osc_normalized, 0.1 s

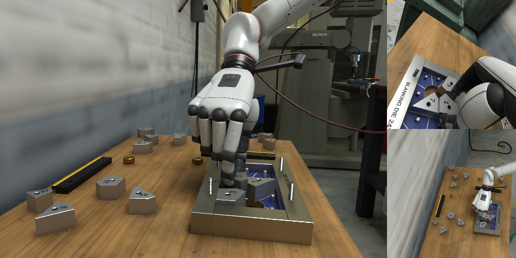R 532 100 56, 0 3 -100, 25 97 3, 17, tips 21 40 176, 21 92 178, 10 63 90, -14 60 80, -31 59 73. Base. Camera 520 618 243, 16 -97 -20, -99 -16 1

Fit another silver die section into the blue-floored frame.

[-0.001, -0.002, -0.011, 0.000, 0.000, 0.000, 0.98, 0.000, 0.000, 0.000, 0.000, 0.000, 0.000, 0.000, 0.000, 0.000, 0.000, 0.000, 0.000, 0.000, 0.000, 0.000, 0.000, 0.000, 0.000]
